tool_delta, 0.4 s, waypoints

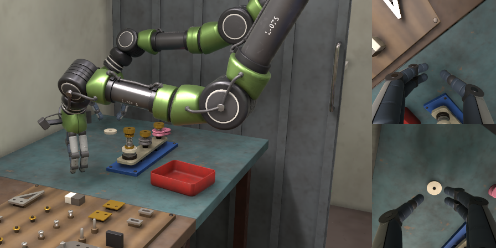R -227 501 1673, 0 100 0, 99 0 15, 39, tips 0 -29 145, 12 28 147, -12 28 147. L -260 510 1279, 0 100 0, -42 0 91, 23, tips 0 20 145, 12 -19 146, -12 -19 146. Base. Camera 560, 1 30 95, 100 -2 0

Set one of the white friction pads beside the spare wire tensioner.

R500500511500500500501t500500500i500500500m500500500 L500500511500500500501t500501500i500500500m500500500 B500500500
